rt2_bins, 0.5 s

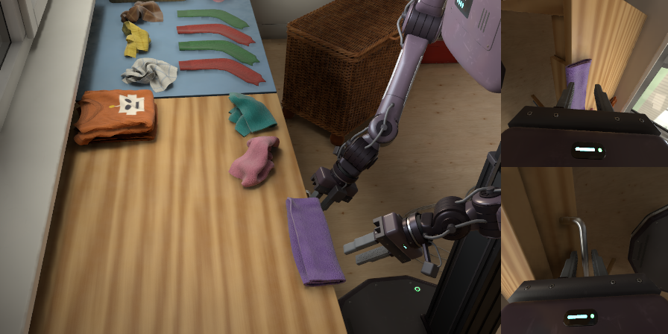R 314 -170 683, 50 0 -87, -87 0 -50, 26. L 305 121 841, 74 -21 -63, 65 0 76, 38. Base. Camera 645 842 1717, -12 -75 -65, -99 13 3

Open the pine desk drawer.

0 128 128 126 128 128 128 254 128 128 128 128 128 128 167 128 128 128
